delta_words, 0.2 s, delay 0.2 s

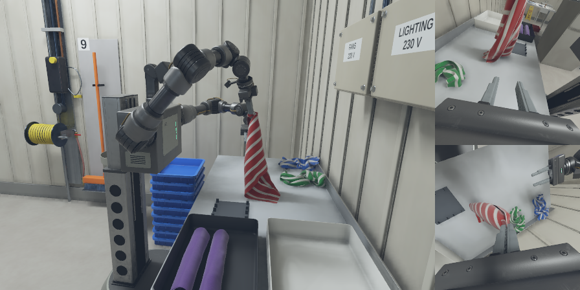R 152 163 1246, 26 91 33, 26 -39 88, 2. L 186 369 1512, -10 49 -86, -99 0 11, 36. Base. Camera 558, 0 25 97, 100 -1 0

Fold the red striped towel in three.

R left 47 down 9 away 6 cw 3 tipright 1 open 2 L right 6 down 4 near 8 tipaway 6 tipright 1
